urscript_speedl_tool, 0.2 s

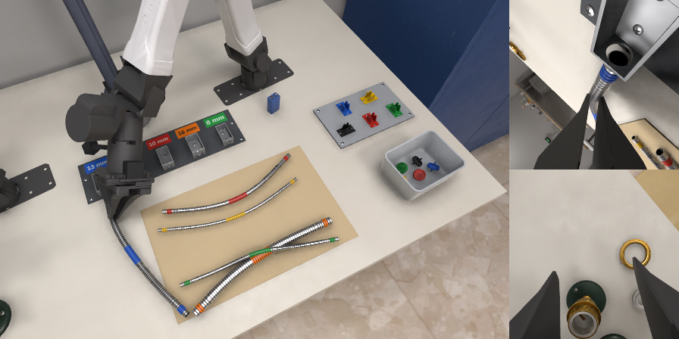R -389 510 46, 38 92 -11, -8 -8 -99, 75. L -274 610 266, -10 63 -77, 74 56 36, 10. Camera 637, -1 86 51, 100 1 0

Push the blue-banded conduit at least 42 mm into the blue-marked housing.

speedl(in_tool([0.000, 0.000, 0.000, 0.00, 0.00, 0.00]), a=5) # right
rq_move(0) # right
speedl(in_tool([0.013, -0.006, -0.007, 0.01, 0.00, 0.02]), a=5) # left
rq_move(254) # left
